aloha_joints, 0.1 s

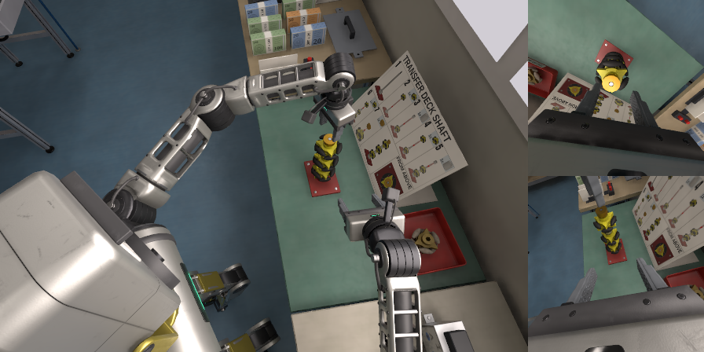R joints 70 30 -56 98 -100 66 -6, 517 4 282, 31 69 -65, 92 -40 0, 71. L joints 100 26 -84 55 -90 102 -154, 584 212 283, 4 1 -100, 6 100 1, 53. Torso joints 403. Base. Camera 237 -134 958, 16 42 -89, 86 -50 -8
[1.737, 0.446, -1.464, 0.952, -1.574, 1.775, -2.691, 0.48, 1.230, 0.525, -0.973, 1.718, -1.738, 1.156, -0.111, 0.65, 0.403, 0.000, 0.000, 0.000]

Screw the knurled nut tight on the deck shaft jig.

[1.768, 0.581, -1.455, 1.105, -1.621, 1.722, -2.622, 0.54, 1.230, 0.524, -0.974, 1.717, -1.738, 1.157, -0.111, 0.65, 0.403, 0.000, 0.000, 0.000]
